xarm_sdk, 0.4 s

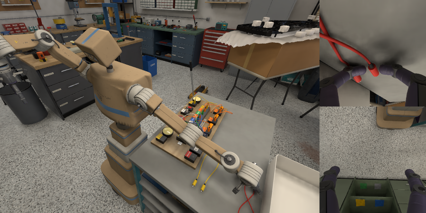R 429 -290 1115, 2 0 -100, 0 100 0, 126, tips 0 -74 146, 0 74 147. L -50 855 831, -46 15 -87, -30 -95 0, 22, tips 0 19 130, 0 -19 130. Base. Camera 480 720 1551, -63 -49 -60, -61 79 0
right.set_servo_cartesian([429.1, -289.9, 1115.0, -179.9, 1.2, 179.9])
right.set_gripper_position(850)
right.move_thumb(0.0, -74.4, 146.1)
right.move_index(0.0, 73.7, 146.7)
left.set_servo_cartesian([-49.8, 854.8, 830.6, -179.7, 29.2, -17.6])
left.set_gripper_position(146)
left.move_thumb(0.0, 19.2, 129.6)
left.move_index(0.0, -19.1, 130.3)
base.move(0.0, 0.0, 0.0)

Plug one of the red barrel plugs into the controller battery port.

right.set_servo_cartesian([428.9, -289.7, 1115.2, -179.9, 1.2, 179.9])
right.move_index(0.0, 73.6, 146.7)
left.set_servo_cartesian([-50.5, 854.1, 829.1, -179.9, 29.1, -17.7])
left.set_gripper_position(63)
left.move_thumb(0.0, 13.5, 130.4)
left.move_index(0.0, -11.7, 131.1)
base.move(0.1, 0.0, 0.0)
